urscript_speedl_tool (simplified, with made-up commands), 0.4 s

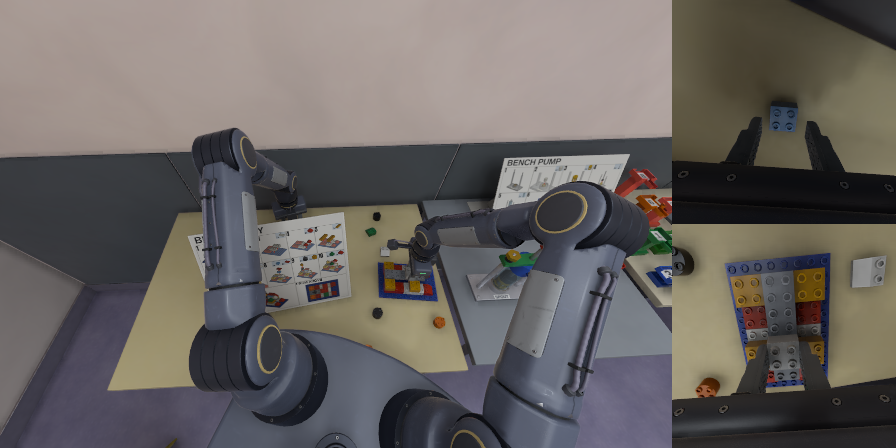R 241 753 363, -1 100 0, 7 0 100, 31. L -161 781 574, 1 100 0, 95 -1 32, 46. Base. Camera 828, 0 81 59, 100 0 0

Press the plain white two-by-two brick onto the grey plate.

right: speedl(in_tool([0.001, 0.000, 0.023, 0.00, 0.00, 0.00]), a=5)
right: rq_move(207)
left: speedl(in_tool([0.000, 0.000, 0.000, 0.00, 0.00, 0.00]), a=5)
left: rq_move(148)
set_base([0.000, 0.000, 0.000])
